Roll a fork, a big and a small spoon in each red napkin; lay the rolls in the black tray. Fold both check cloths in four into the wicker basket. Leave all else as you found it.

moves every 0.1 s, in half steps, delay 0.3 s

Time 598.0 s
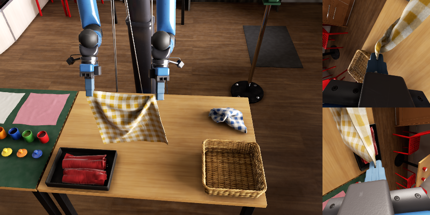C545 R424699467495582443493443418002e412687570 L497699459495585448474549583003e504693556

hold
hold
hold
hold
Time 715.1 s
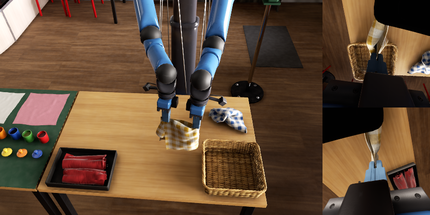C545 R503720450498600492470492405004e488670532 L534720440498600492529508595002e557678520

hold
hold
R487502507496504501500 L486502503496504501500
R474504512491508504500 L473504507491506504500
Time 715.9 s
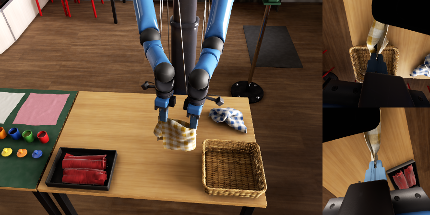C545 R500721452495599487467487406004e486675535 L530721441495599488532513594002e557680522

R458510522481512509500 L453508509481512509500
R460510522482512511500 L455510509481512509500
R462510521482514511500 L457510508481514509500
R464510523481514509500 L455510511481514509500
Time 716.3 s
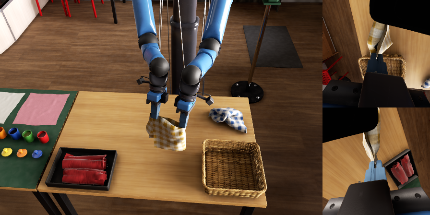C545 R490723457487596475459472413004e483687546 L519723444486596475540528587002e555687529

R464510523481514509500 L457510510481512509500
R464510523482512511500 L459510510481512509500
R468510522484512510500 L463510507484514510500
R472512521484514510500 L465512506484514510500
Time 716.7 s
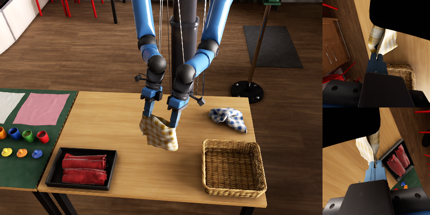C545 R480725463476589462453455424004e480698560 L508726446476589462546545577002e554694539

R474512521484514510500 L465510506484512510500
R474512521486512510500 L465512508486512510500
R475512523486512510500 L465512510486512510500
R473512523486512512500 L464512513486512512500
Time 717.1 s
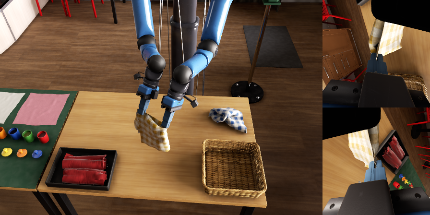C545 R474728467466583456450444434004e479702567 L501728448466583456550556567002e555697543

R473512523488512511500 L464512515488512511500
R475514525488512509500 L466512514488512509500
R475514525488512509500 L466512514490512509500
R477512524490510511500 L467514516490510511500
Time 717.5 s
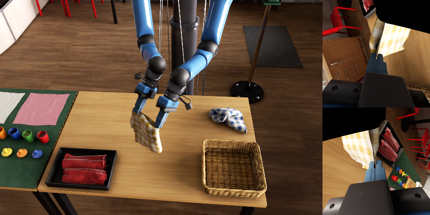C545 R469730472455575451450434444004e478706576 L493731450456575451550566556002e556700548

R478512522492510510500 L469512516490510511500
R478514522492510508500 L473514517492510508500
R483514523494510508500 L475514516494508508500
R485514522494508508500 L477514516494508508500
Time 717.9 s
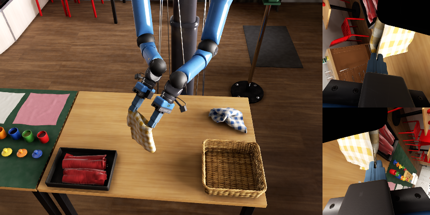C545 R463734478446567450451426454004e477709583 L485734454446567450549574546002e556702552

R486514520494508508500 L481512515494508508500
R490514519495506505500 L487514515496506507500
R495512515497504505500 L493514514497506505500
R497514515497504505500 L497514511497504503500
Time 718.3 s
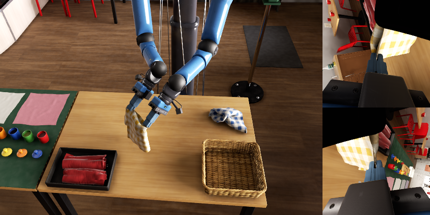C545 R460737483439561450452421461004e476710588 L480737457439561450548579539003e557703555

R501514514497504503500 L500512508497504503500
R505514513499504502500 L502514510
R509514510 L508514508
R510514508 L511514510500500502500
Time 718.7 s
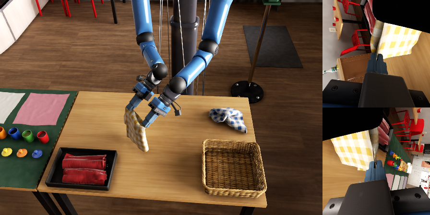C545 R459741487435558451454418465004e476711592 L478740460434558451546582534003e558704557

R512514507 L513512509
R513514509500500498500 L513514509501500498500
R513514509501498498500 L514514509
R514512509503498497500 L514512509501500498500
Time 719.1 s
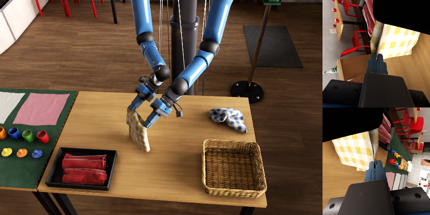C545 R461743488434557452454418466004e476711593 L480743462434557451546582534003e560705559

R510506506501500498500
R502502501 L502502501
hold
hold
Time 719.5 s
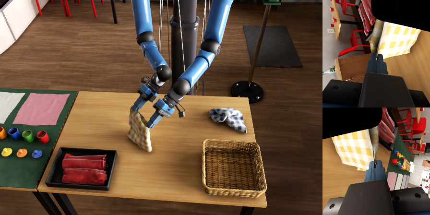C545 R464746490435559452453419464004e476711594 L483746464435559452547581535003e561706561

hold
hold
R503504505501500498500 L503504505501498498500
R509510510503498495500 L509512510503498495500
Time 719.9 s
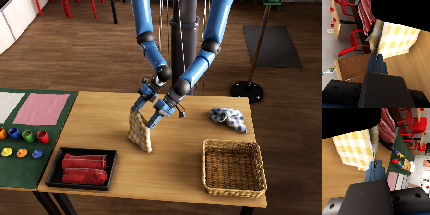C545 R464747490435559452453419464004e476711594 L483746464435559452547581535002e561706561

R513512513503498495500 L514514515505500495500
R518512516503500495500 L519512518505500495500
R523512519505500495500 L523512519505500495500
R526512521506500492500 L525512519504500493500
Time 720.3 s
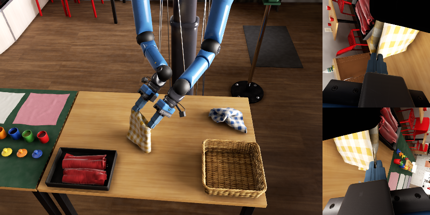C545 R465748491437561452451421463004e476711595 L484748465437561453549579537002e562707562

R526512521506500492500 L526512521506500492500
R526512523506502492500 L526510521506500492500
R528512522506502492500 L528512522506500492500
R526512521506500492500 L526514523506500492500
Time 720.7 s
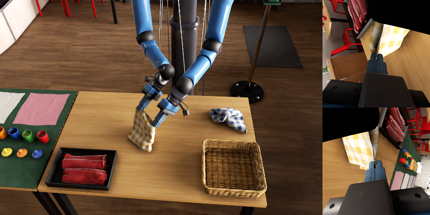C545 R470751495440566455447425460004e476711596 L490751469440566455553575540002e564708565

R526514521506500490500 L526514521506500492500
R526514521506500490500 L525514519506500492500
R523514519506500492500 L523514519506500490500
R523516519506500492500 L523516519506500490500
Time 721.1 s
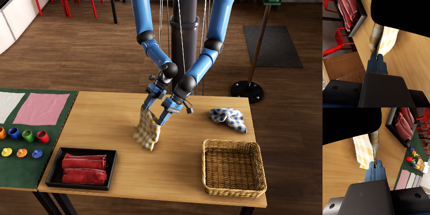C545 R476754500444572458443430457004e476711597 L496754474444572458557570543002e567709569

R523518519506500490500 L523518519506500492500
R523518519508500490500 L523518519508500492500
R523516517508500492500 L523516519508500492500
R525518517506502492500 L523518519506500492500
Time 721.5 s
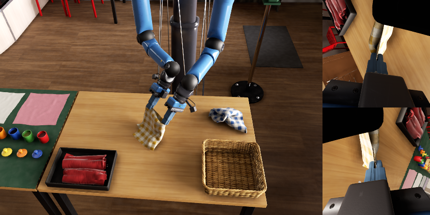C545 R482757504449577462439436454004e476712598 L501758478449577462562564546002e568710571

R525518519506502490500 L523520519506500490500
R523518519506500490500 L523518517506500490500
R521518520506500492500 L523518517506500492500
R521520520506500492500 L523518517506500492500
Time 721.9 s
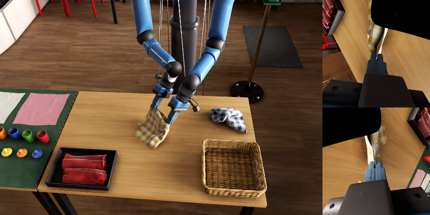C545 R488762509455583466434444451004e476712598 L507762483455583466566556550002e570711574

R523520517506500492500 L523518519506500492500
R523518517506500492500 L523520519505500495500
R523518517506500492500 L523520517505500495500
R523518519504500493500 L521518518504500493500
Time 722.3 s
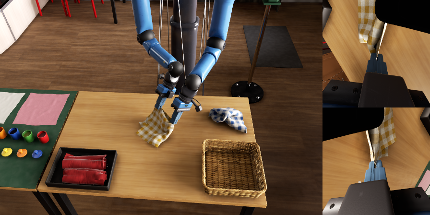C545 R493766513460586470431450448004e476712599 L512766487460587470569550553002e571711576

R523518517504500493500 L521518518504500493500
R521520518506500492500 L521518518505500495500
R521520518504500493500 L523520517505500495500
R523518517505500495500 L523520517504500493500
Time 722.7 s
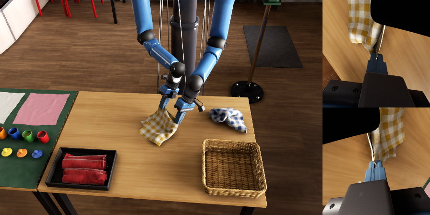C545 R497770516464589473428455447004e476712599 L517770490464589473571545554002e572711578

R523518517505500495500 L521518518504500493500
R521518518504500493500 L521520518505500495500
R521520518504500493500 L523520517505500495500
R521520518505500495500 L521520518505500495500
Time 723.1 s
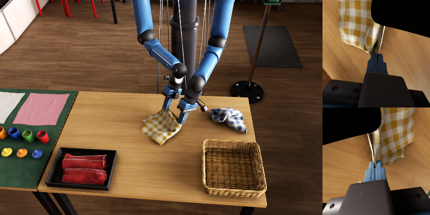C545 R503775520468592477426461445004e477712599 L522775494469592476573539556002e574712580

R523520517505500495500 L520520516505500495500
R520520516505500495500 L520520516503500495500
R518518514505500495500 L518518516503500495500
R517514512503500495500 L516514515503500495500
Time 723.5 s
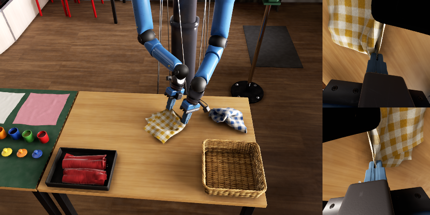C545 R508780524472594480425466444004e477712599 L527780498473594480575534557002e575712582

R513510509503500495500 L513510509503500497500
R508508506 L508508506501500498500
R505504503
hold
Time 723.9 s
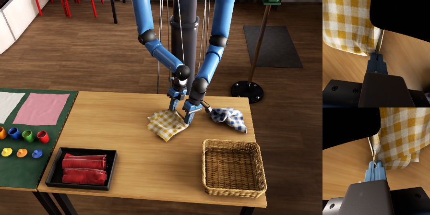C545 R511783526475595482424469443004e478712599 L531783501475595482576531557002e575712584

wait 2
L502500500
R500500500500500500510 L502500500500500500506
R500500500500500500505
R500500502500498500515 L500498502500500500516
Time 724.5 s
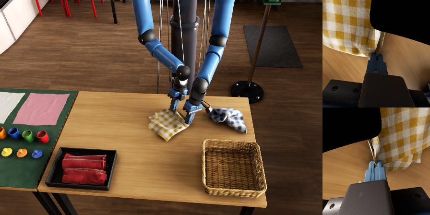C545 R512783527476595482424470443004e478712599 L531784501476595482576530558002e576712584

R502500501
R502496501500500498518 L502494501502500500516
R502488501501502498500 L502488501502502500500
R503478503501502498510 L502478501501502498500
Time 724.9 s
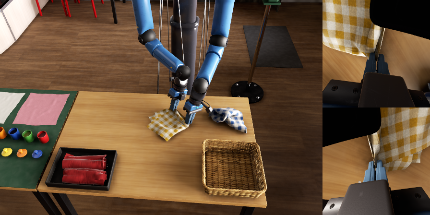C545 R512783527476595482424470442007e478712599 L531784501476595482576530558019e576712584

R503468503501502498500 L502468501501502498500
R503462503503502497500 L502462501503502497504
R502460501505500495500 L503462503503500495500
R500466500503496495504 L503466503503496495500
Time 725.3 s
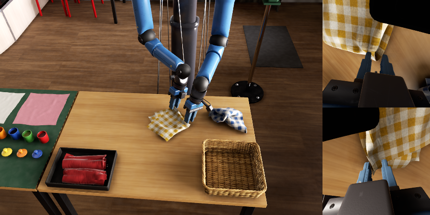C545 R513780527477596483423471443025e477712600 L532780502477596483577528557024e576712584

R496474499503492497500 L501474504505492495500
R493480496503488497500 L499480504503488497504
R487482491503484497500 L499482504503484497500
R481482490503482497503 L498482509503480497500
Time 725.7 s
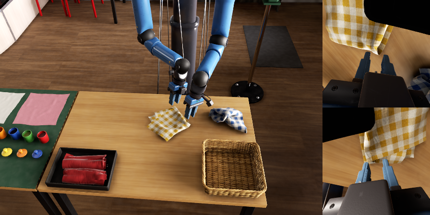C545 R513772528481597485423475441029e477712600 L533772502480597485577525559028e576712584

R476484487503478497500 L496482509503478497500
R473484484503474497500 L498484509503476497500
R471484482501472498500 L496486509503472497500
R471486482502472500503 L497488511503470497504
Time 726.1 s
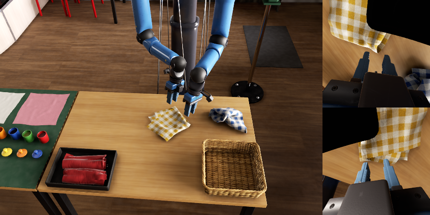C545 R510768526485598486431479431032e475712601 L532768504484598485569521569032e576712584

R469488481502470500500 L494488510501470498500
R470490478502468500500 L494488510502468500506
R470490478502468500500 L495490512504468499500
R472490478502466500503 L495492512504468499500
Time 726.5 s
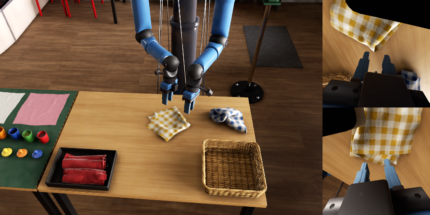C545 R502764521491598485450482415035e474712603 L531765506491598484550518585032e576712585

R476494479502466500500 L494494510502466500500
R479496480502468500500 L492496508502468500500
R483498481504468499500 L492498508504470499500
R488498482502470500500 L492498508504470499503
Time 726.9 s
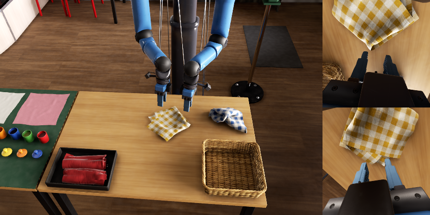C545 R496763517495599484473484405038e473712601 L530763508495599485527516595038e575712585

R489498482502472501500 L490498509502470500500
R489500482502472501503 L490500509502472501504
R488500484502474501500 L488500509502474501500
R490500484502476501504 L486500510504476501505
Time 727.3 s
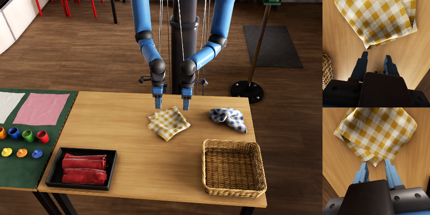C545 R493762513499599486496486401038e474712598 L528762510499599486504514599038e574712584

R490500484504476499500 L486502510504476501500
R490502484504476501500 L483502508504476501500
R491502481502476501500 L481502509502478501500
R492502483502478501500 L480502509502478501500
